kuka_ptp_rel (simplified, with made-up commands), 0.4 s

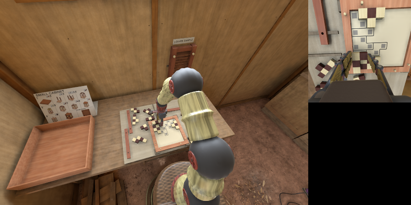R joints -3 21 38 95 0 27 89, 549 32 76, 0 0 -100, -100 -8 0, 54. Torso joints 303. Base. Camera 54 179 969, 62 -11 -77, -18 -98 0

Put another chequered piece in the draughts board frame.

PTP_REL {A1 -0.04, A2 0.32, A3 0.09, A4 -0.18, A5 -0.13, A6 -0.15, A7 0.66}
GRIP(45.6)
